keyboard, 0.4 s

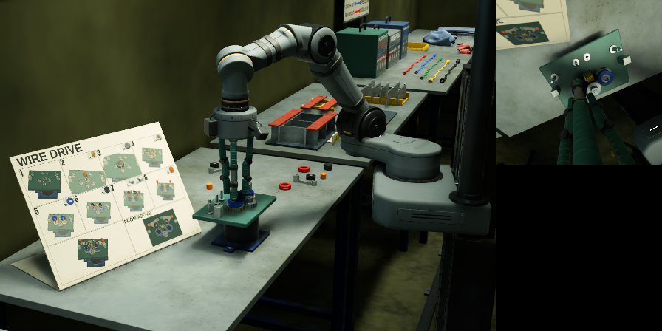R -27 557 1544, 0 100 1, 8 -1 100, 35. Base. Camera 699, 0 31 95, 100 -1 0

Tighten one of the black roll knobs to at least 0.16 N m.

> r1 q48
